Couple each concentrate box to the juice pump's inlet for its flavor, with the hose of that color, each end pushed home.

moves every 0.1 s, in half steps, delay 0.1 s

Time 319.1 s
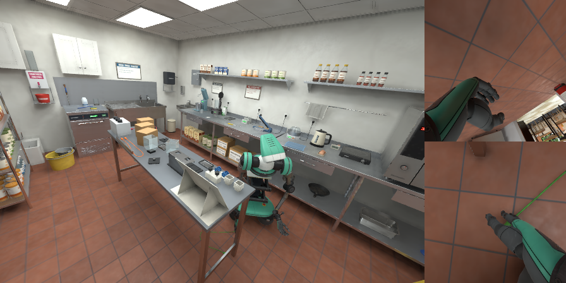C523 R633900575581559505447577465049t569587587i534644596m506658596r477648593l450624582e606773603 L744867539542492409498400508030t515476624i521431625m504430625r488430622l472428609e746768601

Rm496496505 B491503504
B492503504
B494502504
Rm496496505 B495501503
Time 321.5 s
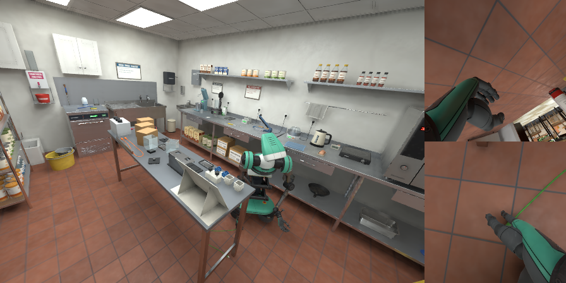C523 R639901582580560507446576463048t569587587i534644596m504655600r477648593l450624582e610773612 L751867549544492411498400507030t515476624i521431625m504430625r488430622l472428609e751768612

Rm501502497
Rm502499501
Rm502498502
hold
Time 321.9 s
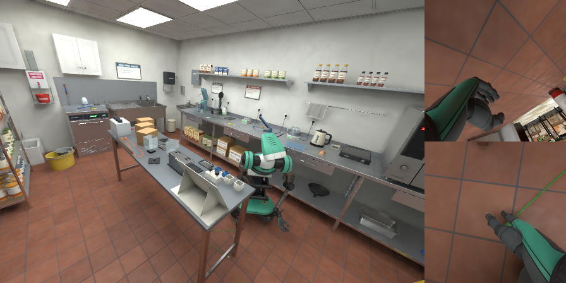C523 R639900582581559508447577464048t569587587i534644596m505657598r477648593l450624582e610773612 L751867549544492411498400508030t515476624i521431625m504430625r488430622l472428609e751768612

hold
hold
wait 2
Lt500502500i500497501m500499500
Lt500511501i501487502m500492501r500507496l501503500
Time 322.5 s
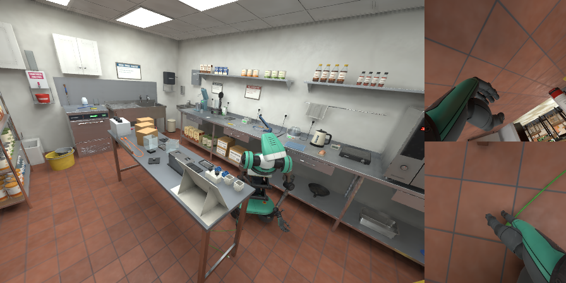C523 R639900582581559508448577464047t569587587i534644596m505654601r477648593l450624582e610773613 L751867549544492411498400508031t515476624i521431625m504430625r488430622l472428609e750768612

Lt500520502i501478502m501480502r501521482l504517493
Lt500529500i502470499m502472501r502529462l506530478
Lt500523498i502479498m502478500r502520456l505528460
Lt500516497i501488497m501483498r501508467l501514462
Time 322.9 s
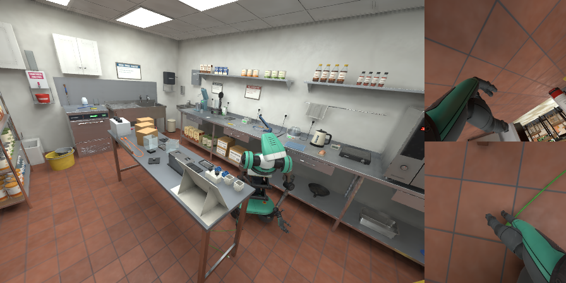C523 R639900582581559508448577464047t569587587i534644596m505654601r477648593l450624582e610773612 L751867549544492411498400508081t515501626i523402627m505406627r489458593l478453594e750768612

Lt500508498i501495498r501501485l501503477
Li500497499m500494499
Lr500499496l501500495
hold
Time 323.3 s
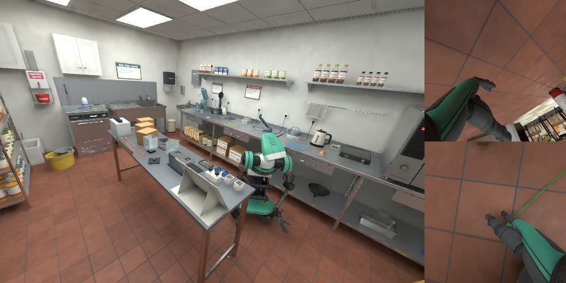C523 R639900582581559508448577464047t569587587i534644596m505654601r477648593l450624582e610773612 L751867549544492411498400508096t515512623i524394624m506394626r490461569l479461563e750768612

L498500500500498504500l500500498
L494502499497494510500
L488506499496490520500
L478508498493484527500
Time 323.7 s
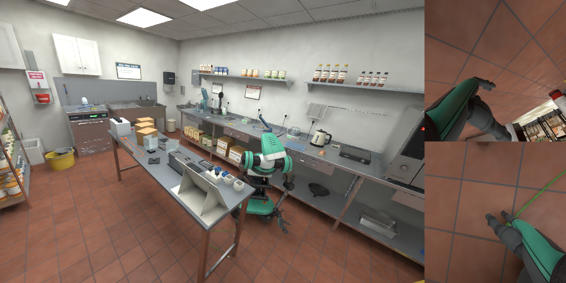C523 R639900582581559508448577464047t569587587i534644596m505654601r477648593l450624582e610773612 L750867549547493412502400509096t515512623i524394624m506393626r490460566l479461560e750768612

L472512497492478537500e493502491
L464514496489472545500e493502487
L458516494488468553500e493502489
L448518497488464561500e491504491
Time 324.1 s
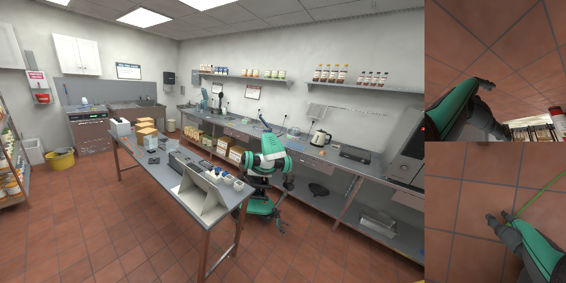C523 R639900582581559508448577464047t569587587i534644596m505654601r477648593l450624582e610773612 L745870549562503421528406518096t515512623i524394624m506393626r490460566l479461560e749769610

L440518494487458567500e491502489
Rm500503496 L430518495489454571500e489502487
L420516494490450575500e487502489
L410514493492448580500e487502487
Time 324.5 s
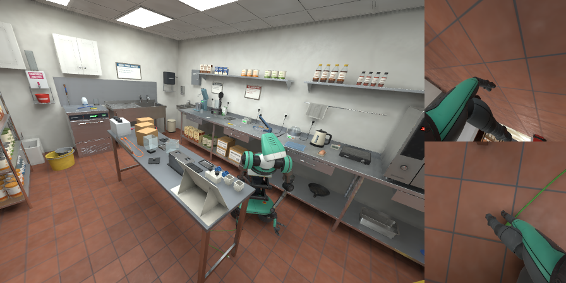C523 R639900582581559508448577464048t569587587i534644596m505655601r477648593l450624582e609773613 L732875548575530441560430539096t515512623i524394624m506393626r490460566l479461560e747770608

L404510492493444584500e487502487
L396506493495440586500e487502487
L390498493499438586500e488502485
L386492492501440585500e488502485
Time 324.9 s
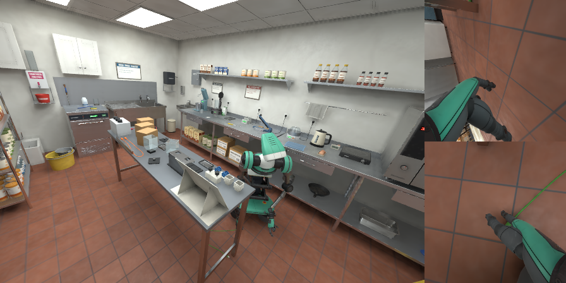C523 R639900582581558508448577464048t569587587i534644596m505656599r477648593l450624582e610773612 L711879548563571467567472569096t515512623i524394624m506393626r490460566l479461560e744770606

L390484493505440583500e487502487
L392478493510440581500e489502487
L396474491514440578500e489500487
L404472494516444574500e491502489
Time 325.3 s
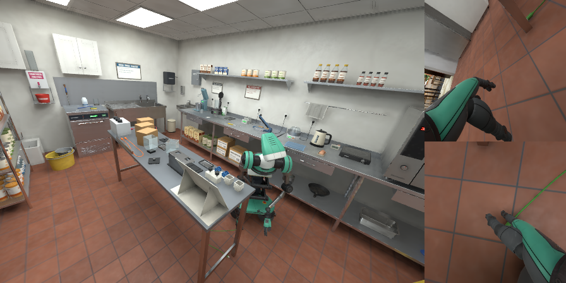C523 R639900582581559508448577464048t569587587i534644596m505656599r477648593l450624582e610773612 L687876547521597490539501592096t515512623i524394624m506393626r490460566l479461560e742770603

L414468493519446568500e493500489
L426468496520450562500e497500492
L436470497520454556500e497500494
L446472498521460550500e496500496
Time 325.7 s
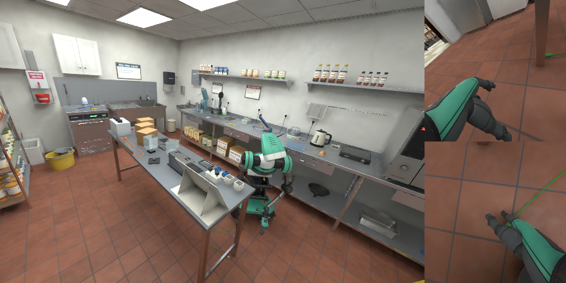C523 R639900582581558508448577464048t569587587i534644596m505656599r477648593l450624582e609773613 L668870546475597502502499600096t515512623i524394624m506393626r490460566l479461560e740770600

L456472495520466544500e499498494
L464476494516472536500e499498494
L474482497513478528500e498500496
L480486498510484519500e498502498
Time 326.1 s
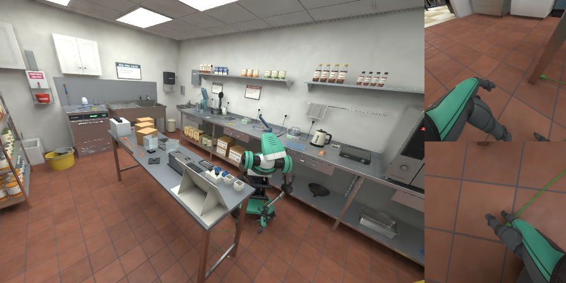C523 R639900582581559508448577464048t569587587i534644596m505656599r477648593l450624582e610773612 L658865545448585504481484597096t515512623i524394624m506393626r490460566l479461560e740770599

L490492499505490511500e500500498
L496496500502496504500
hold
L500500500
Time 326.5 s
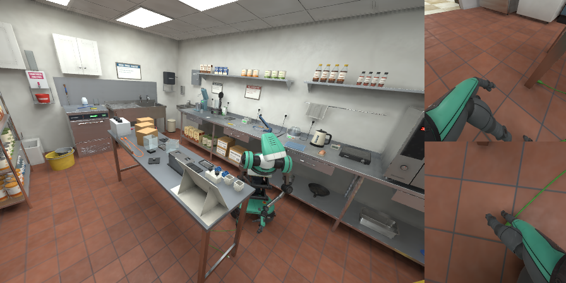C523 R639900582581559508448577464048t569587587i534644596m505656599r477648593l450624582e610773612 L656863545441581504477479595096t515512623i524394624m506393626r490460566l479461560e739770599

hold
Lt500498501i500502501m500502500
R491498493500514500500 Lt500493501i500507501m500508499
R483498486500528498500 Lt500489501i500512501m500512500
R485498488500524498500 Lt500488501i500510500m500511500
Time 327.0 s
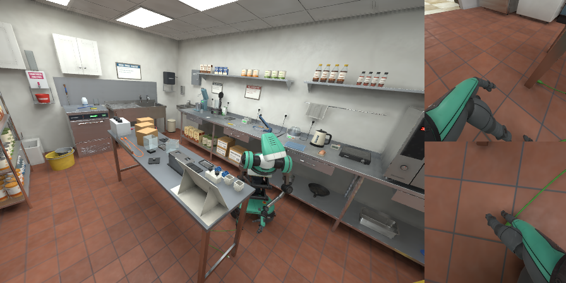C523 R638900581581558505446577465048t569587587i534644596m505656599r477648593l450624582e609773613 L656863545441581504477479595096t515509624i523398626m506396625r490460566l479461560e739770599

R494498495 Lt500488500m500512500
Lt500488500i500507499m500512500
Lt500488500i500510500m500512500
Lt500488500i500511500m500512500
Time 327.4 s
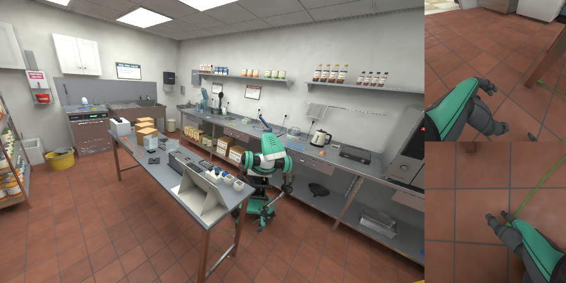C523 R637900579582558497444578471048t569587587i534644596m505656599r477648593l450624582e609773614 L656863545441581504477479595068t515494625i523409626m506412625r490460566l479461560e739770599

Lt500489500i500511500m500511500
Li500510500m500505500
Rt500501499i500503496 Lt500498500i500505500m500504500
Rt498505496i498503496 Li500501500
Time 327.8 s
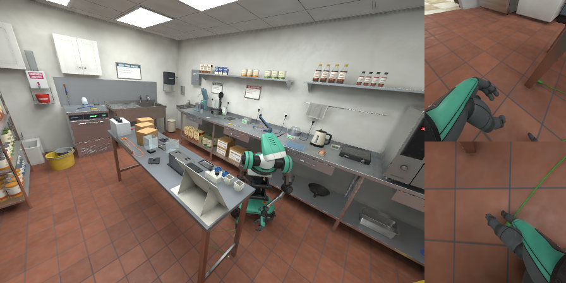C523 R637900579582558497444578471048t569587587i534644596m505656599r477648593l450624582e609773614 L656864545441581504477479595041t515481625i523424626m506425625r490460566l479461560e739770599

Rt495510492i496502498r502499501l502500500 Lt500497499i500502499m500504499r500500498l500499498
Rt495511490i494500500m499501498r504498503l505501501 Lr500500497l501500497
Rt491510493i495498503m499498502r505497503l507500502 Lr500500497l501500497
Rl507499503 Lt500498500i500501500r500500497l500500497
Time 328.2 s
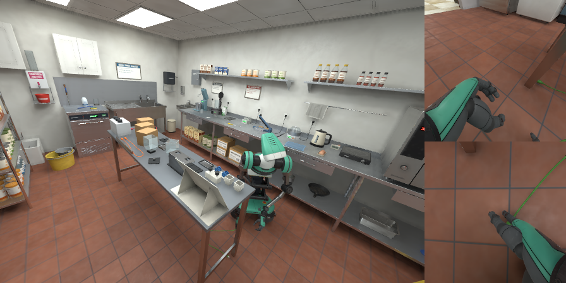C523 R637900579582558497444578471040t565596579i530646594m505656600r479647595l453624582e609773614 L656864545441581504477479595035t515478624i523427625m506429625r490460565l479461558e739770599

Rt492504499r502499501
Ri499500500m500501498l502500501 Lr500499498l500499499
Ri499499500m499502497l501500500 Lt500499500i500501500l500499499
Rt500501499r501500501 Lt500503501i500499501m501498501r500500504l500501504
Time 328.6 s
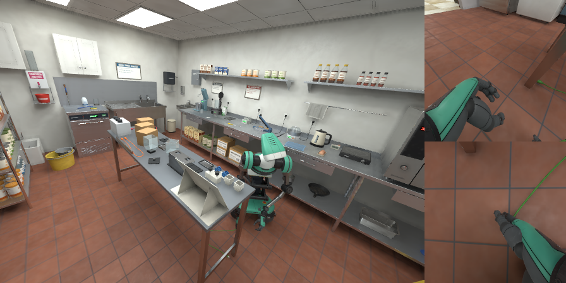C523 R636900579582558497444578471030t556603576i527644597m505651605r482645597l459623585e609773614 L656864545441581504477479595033t515476624i523428625m506429625r490460562l478460555e739770599

Rm499503496l500501498
R502498504500494500500m499503495l500502498
R501498506500488500500m499504494r501497503 Lt500501500m500499500
R499494508500486500500t500500499m499504494r501497503 Lr500500501
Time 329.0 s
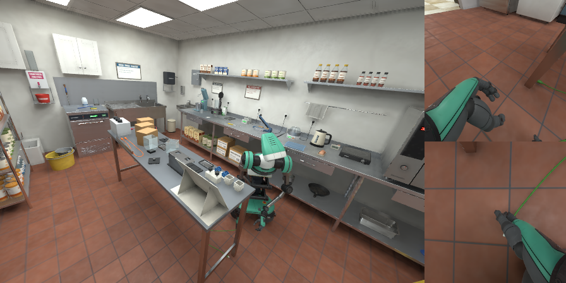C523 R637900580582558498444578471028t556603575i526643597m505651606r482645598l460622587e609773614 L656864545441581504477479595037t515479625i523427626m507428625r490460565l478461559e739770599

R497486506500486498500m499504493l500501498
R498476504500492496500m499504493r501501498
R500470500500496496500m500503496r500502497l500500499
R502478500500500496500m500502498l500499501
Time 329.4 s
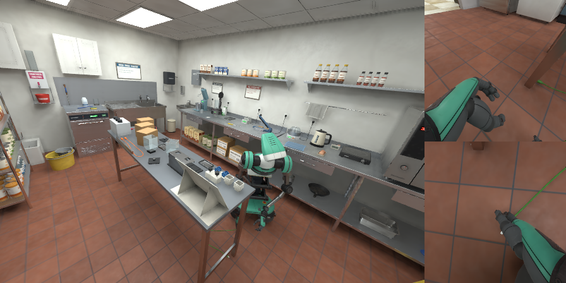C523 R636897581582557505448578466029t556604574i526643597m504653603r483643600l460623584e604772619 L656864545441581504477479595037t515479625i523427626m507427625r490460566l478461559e739770599

R500490500
Rt499501500m500502497
Rm500502498
hold
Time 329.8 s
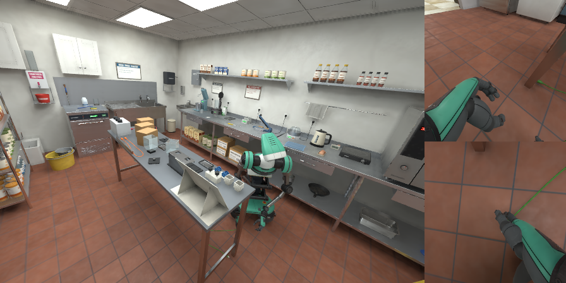C523 R636894581583556505449579466030t556604574i526643597m504654602r483644598l460623585e600772622 L656864545441581504477479595037t515479625i523427626m507427625r490460566l478461559e739770599

Rt502498501i502501499
Rt504496504i504502498m501501499r499501499l499500500
Rt507491508i506503497m501501498r497502498l496501499
Rt510487510i506502497m501501498r495503497l493501497
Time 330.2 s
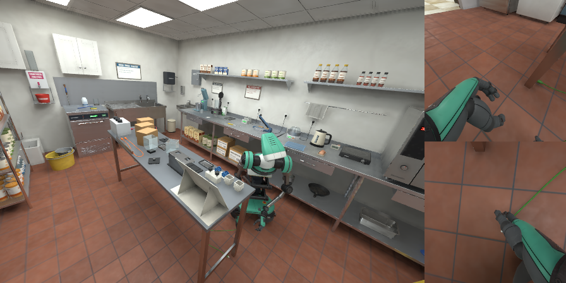C523 R636894581583556505449579466033t557602576i528644596m504656599r482645597l460623585e600772622 L656864545441581504477479595037t515479625i523427626m507427625r490460566l478461559e739770599

Rt508491506m501501499r496502497l492501497
Rt506494503r497501498
hold
hold
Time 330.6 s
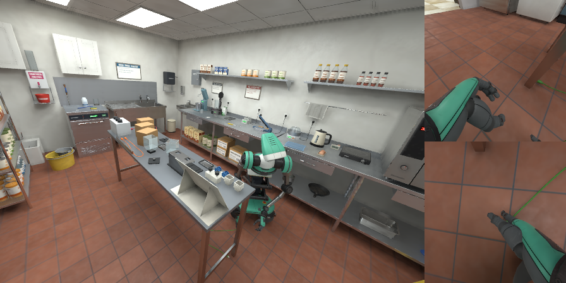C523 R636894581583556505449579466044t567591585i534644596m505656599r478646596l452623583e600772622 L656864545441581504477479595037t515479625i523427626m507427625r490460566l478461559e739770599

R506510505495498506500t501497502
R509518507493496509500
R508522505r500503496
R502520502
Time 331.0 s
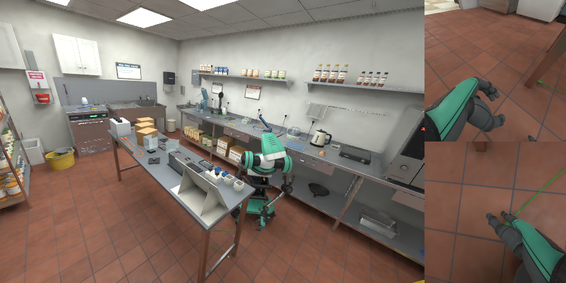C523 R637896582581558505447577463047t568588586i534644596m506657598r477645597l451624582e603772622 L656864545441581504477479595037t515479625i523427626m507427625r490460566l478461559e739770599

R500516500
R500510502
R500506500
R500504500
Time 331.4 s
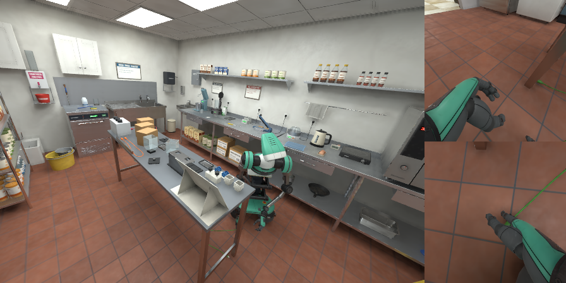C523 R638900582581559505447576463048t569588587i534644596m506657598r477646595l451624582e608773615 L656864545441581504477479595037t515479625i523427626m507427625r490460566l478461559e739770599

hold
hold
hold
Rt500501499i500502498r500502497
Rt498505496i498502498r500501498
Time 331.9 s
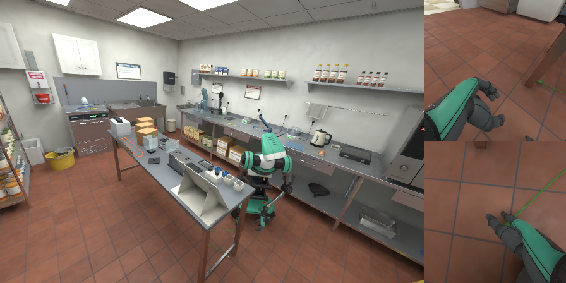C523 R638900582581559505447576463048t569588587i534644596m506657598r477647595l451624582e609773613 L656864545441581504477479595037t515479625i523427626m507427625r490460566l478461559e739770599

Rt496508494i496501499m499499501r501500499l501500500
Rt491512491i494499502m499498502r503500500l504500501
Rt490511492i495498502m499498502r504502498l507500502
Ri497499501r503502498l508499503
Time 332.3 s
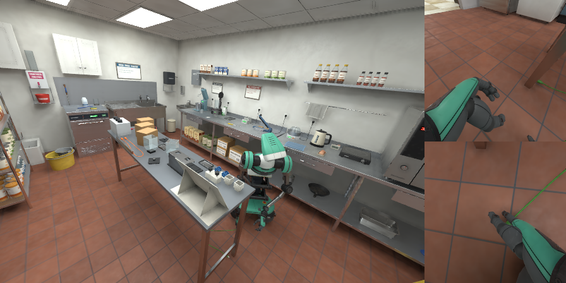C523 R638900582581559505447576463039t565595581i530645595m505654602r479644598l452624582e609773613 L656864545441581504477479595037t515479625i523427626m507427625r490460566l478461559e739770599

Rt494504497m500500499r502502497
Rt497502499m499502497r501500499l502500501
Rr501500499
Rm499504495r501501499
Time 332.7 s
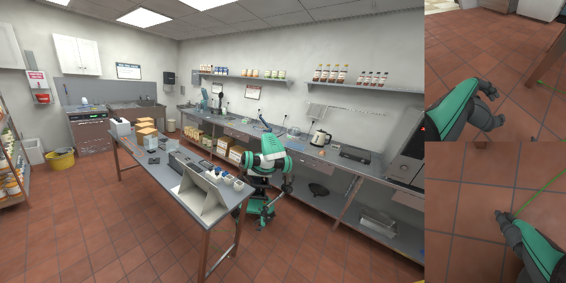C523 R637900582580559505446576463029t556604575i527644597m505650606r482644598l460623585e609773613 L656864545441581504477479595037t515479625i523427626m507427625r490460566l478461559e739770599

Rm499504494l500499500
Rt500500499m499504494r502502497
Rm499503494l500499500
Rm499503494r502501498l500499501
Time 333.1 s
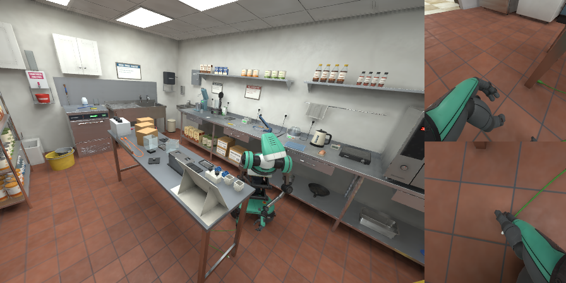C523 R638900582581559505447576463029t556604575i527644597m505651605r482645598l460621588e609773613 L656864545441581504477479595037t515479625i523427626m507427625r490460566l478461559e739770599

Rm498503493l500502497
Rm498504493r501502496
Rm498503493r501502496
Rm498504493r501503494l499503496
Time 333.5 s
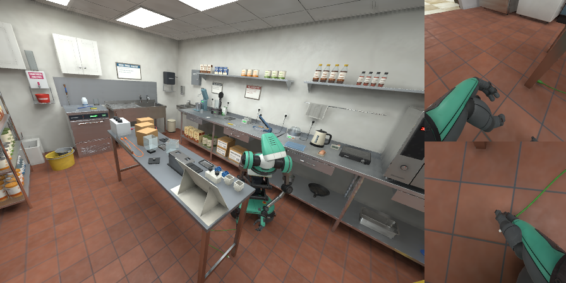C523 R638900582581559505447576463030t556604574i527644597m505654600r483644599l461620589e609773613 L656864545441581504477479595037t515479625i523427626m507427625r490460566l478461559e739770599

Rm499504493r501504493
Rm500501500r499504495
Rm501498505r499502498
Rr499502497
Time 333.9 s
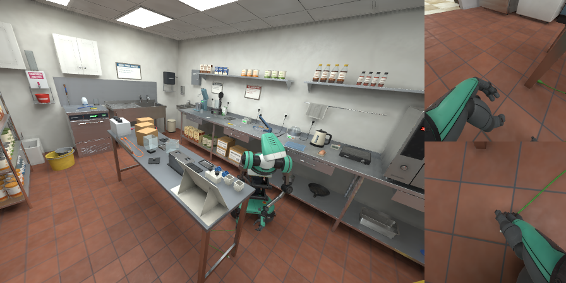C523 R638900582581559505447576463032t556604574i527644597m503658593r484645597l461620588e609773613 L656864545441581504477479595037t515479625i523427626m507427625r490460566l478461559e739770599

Rm501497505
Rm500497505r500499500
Rr500498502
hold
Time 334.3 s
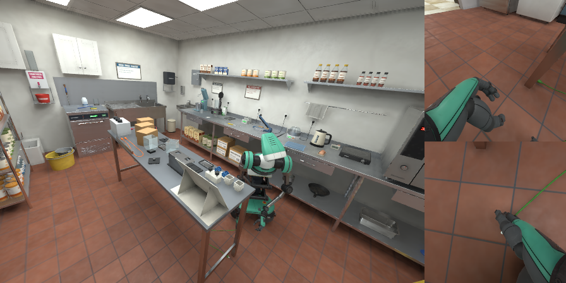C523 R637900582580559505446576463031t556604574i527644597m505655599r483647595l461620588e609773613 L656864545441581504477479595037t515479625i523427626m507427625r490460566l478461559e739770599

hold
Rm500499500
hold
R500498500
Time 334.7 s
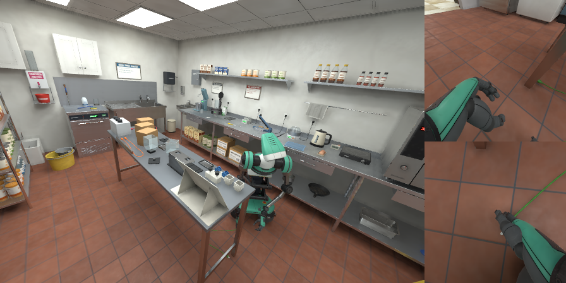C523 R637900582580559505446576463030t556604574i527644597m504654602r483645597l461621588e609773613 L656864545441581504477479595037t515479625i523427626m507427625r490460566l478461559e739770599

R500496498
R498490496500502498500
R499484494500502496500
R499474490501504494500
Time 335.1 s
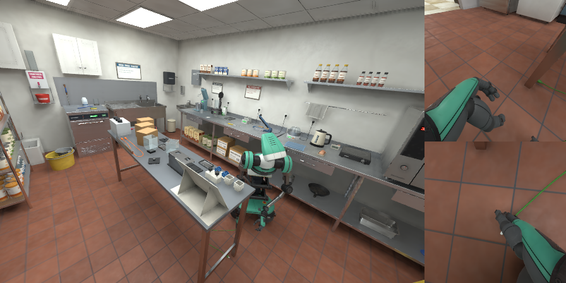C523 R637899582581559505447576463030t556604574i527644597m504653601r483645597l461621588e608773615 L656864545441581504477479595037t515479625i523427626m507427625r490460566l478461559e739770599

R500464482503504492500
R501452474503506490500
R504444464503508486500
R506436458506510485500
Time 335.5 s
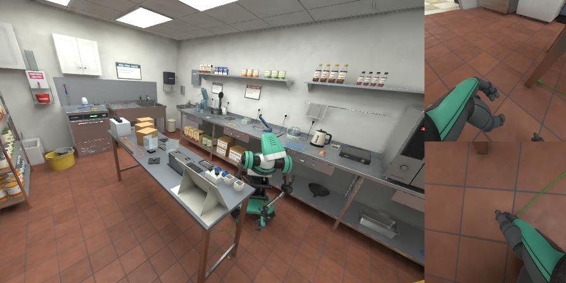C523 R637893578584555503449579466030t556604574i527644597m504653601r483645597l461621588e599771622 L656864545441581504477479595037t515479625i523427626m507427625r490460566l478461559e739770599

R507432448506510483500
R508430443504510480500
R511428437504510478500
R515428435504510478500l500499501
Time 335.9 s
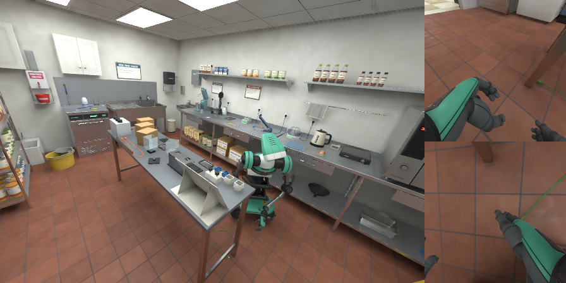C523 R639879568589545499457586472030t556604574i527644597m504653601r483645597l461621588e591769626 L656864545441581504477479595037t515479625i523427626m507427625r490460566l478461559e739770599

R515430433504510478500l500502497e489498491
R515436435504508480500
R514444441502508482500
R513452449502506484500
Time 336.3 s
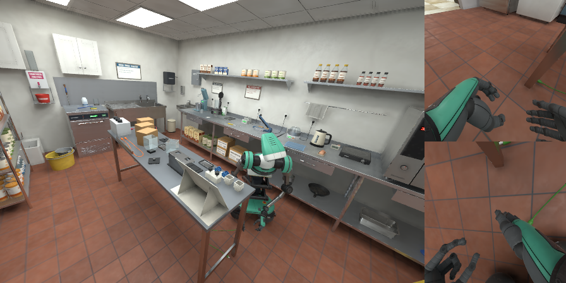C523 R642864555595532494468592478030t556604574i527644597m504653601r483645597l461620589e587768624 L656864545441581504477479595037t515479625i523427626m507427625r490460566l478461559e740770599

R513458457501506486500
R510468465501504490500l499502497
R506478477501504494500
R503488486500502496500
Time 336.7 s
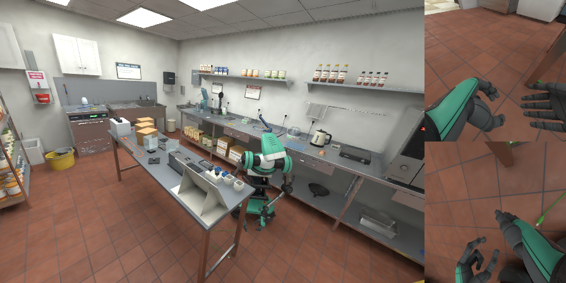C523 R645855546597523490475595480030t556604574i527644597m504653601r483645597l461621588e587768620 L656864545441581504477479595037t515479625i523427626m507427625r490460566l478461559e740770599

hold
hold
hold
hold
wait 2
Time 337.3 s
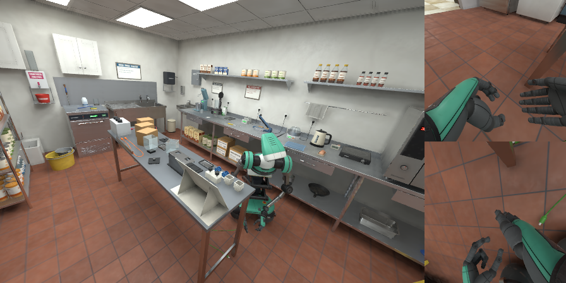C523 R645854544597521490477595481030t556604574i527644597m504653601r483645597l461620588e587768620 L656864545441581504477479595037t515479625i523427626m507427625r490460566l478461559e740770599

R500500502
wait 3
Rt501500501
Rt505497503i503501499m500501500r499500500
Rt509492506i505502498m501502498r498501499l497503496
Rt506491509i506502497m501503497r496502497l494503495
Rt507489508i505501498r496503497l492503494
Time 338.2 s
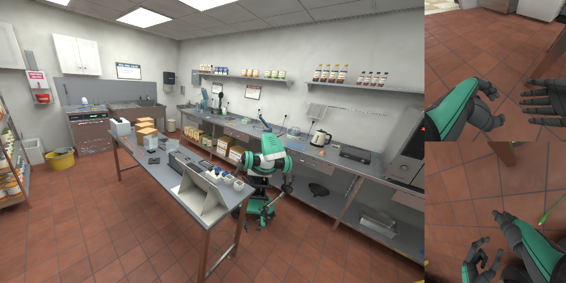C523 R645854544597521490477595481037t562598578i531645595m505655600r481646596l459622587e587768620 L656864545441581504477479595037t515479625i523427626m507427625r490460566l478461559e740770599

Rt506492506r497502497l493502495
Rt504495502m500500499r498501499
Rt503497502
Rt501498501l499502497
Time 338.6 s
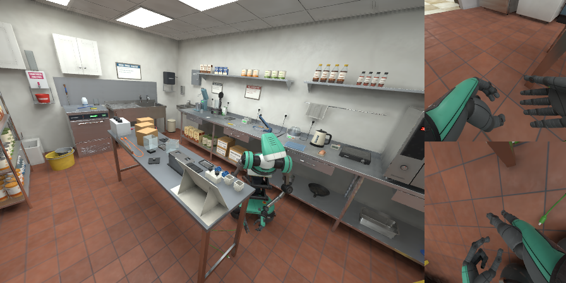C523 R645854544597521490477595481046t568590585i534645594m505656598r477648593l452622585e587768620 L656864545441581504477479595037t515479625i523427626m507427625r490460566l478461559e740770599

R499506506500498502500
R496514516499498506500t501498501
R493524529499496508500t497502500
R490534539499496510500t500499500
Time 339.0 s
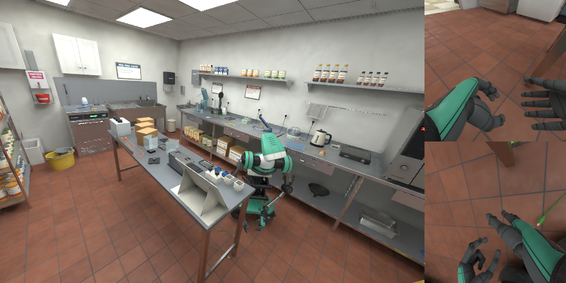C523 R645856546597524491475595480048t569588587i534645594m505657597r477648593l451622584e587768620 L656864545441581504477479595037t515479625i523427626m507427625r490460566l478461559e740770599

R489544547497494514500
R490550557496492516500t501499500
R488558561496490518500
R487564565498490520500
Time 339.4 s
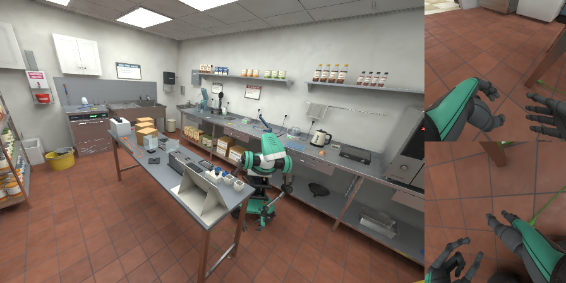C523 R642866556594533495467591477049t569587587i534645594m505657597r477648593l451623584e587768623 L656864545441581504477479595037t515479625i523427626m507427625r490460566l478461559e740770599

R489568565496490522500
R489570565496490522500e529508509
R492570561496490520500
R492568555496490520500
